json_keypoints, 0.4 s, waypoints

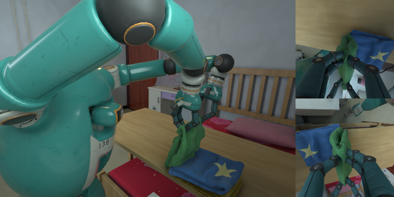R 410 71 1032, -9 29 -95, -84 49 23, 4, tips 0 -14 146, 12 8 147, -12 7 147. L 475 174 1031, -30 -6 -95, 83 -51 -23, 3, tips 0 12 146, 12 -9 146, -12 -7 147. Base. Camera 408 -506 1273, -22 95 -24, 97 23 1
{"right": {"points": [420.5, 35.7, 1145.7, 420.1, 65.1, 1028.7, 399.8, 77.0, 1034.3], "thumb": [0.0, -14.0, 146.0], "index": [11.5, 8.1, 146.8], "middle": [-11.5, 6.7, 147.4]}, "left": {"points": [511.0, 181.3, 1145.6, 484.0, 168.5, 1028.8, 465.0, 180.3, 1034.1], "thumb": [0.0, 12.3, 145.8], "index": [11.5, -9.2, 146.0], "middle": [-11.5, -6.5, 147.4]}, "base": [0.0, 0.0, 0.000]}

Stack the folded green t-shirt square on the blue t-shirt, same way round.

{"right": {"points": [503.2, -16.8, 1079.8, 510.8, 7.5, 962.1, 493.8, 17.7, 964.8], "thumb": [0.0, -1.6, 141.1], "index": [11.5, -1.6, 143.1], "middle": [-11.5, -4.3, 142.2]}, "left": {"points": [592.1, 134.1, 1079.9, 576.8, 113.0, 962.3, 558.8, 121.3, 964.9], "thumb": [0.0, 0.1, 140.4], "index": [11.5, -1.6, 142.7], "middle": [-11.5, 4.1, 142.7]}}
